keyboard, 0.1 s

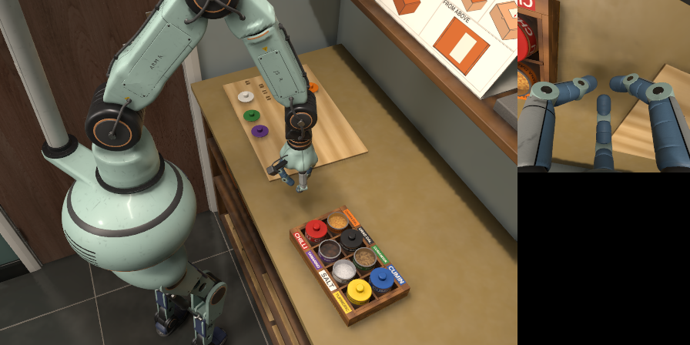R 65 990 828, -1 100 -2, -20 1 98, 17, tips 0 -18 146, 14 8 145, -14 8 145. Base. Camera 1090, -3 75 66, 100 4 0

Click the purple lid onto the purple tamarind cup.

> a7 f3 w22 q1 z6
